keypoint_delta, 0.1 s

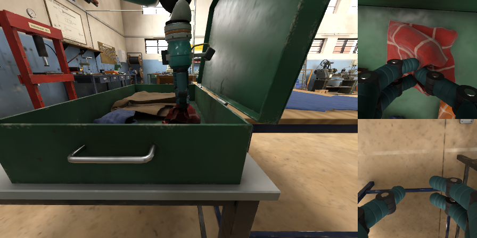R 480 131 56, 0 100 1, -100 0 -1, 29, tips 0 -23 145, 12 22 147, -12 23 146. L 11 80 345, 8 99 8, 1 8 -100, 0, tips 0 6 144, 12 -6 145, -12 -7 146. Base. Head 0 20. Camera 170, 0 34 94, 100 0 0

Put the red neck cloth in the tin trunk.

R500500500495500501504500501t500501500i500500500m500500500 L498510494504500492504502492t500491496i500506498m500508497 B500500500 E499500
